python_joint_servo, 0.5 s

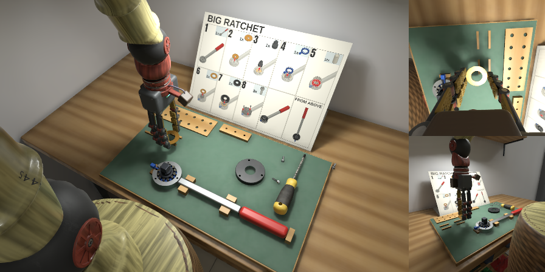R joints -17 -4 48 108 0 27 -70, 420 124 71, 0 0 -100, 100 -5 0, 50. Torso joints 261. Camera 18 -244 654, 56 35 -75, 47 -88 -6
arm.servo_j([-0.304, -0.062, 0.832, 1.884, 0.005, 0.476, -1.221])
arm.gripper.move(0.050)
torso.move(0.261)

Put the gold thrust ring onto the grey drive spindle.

arm.servo_j([-0.255, -0.295, 0.822, 2.141, -0.007, 0.479, -1.260])
arm.gripper.move(0.045)
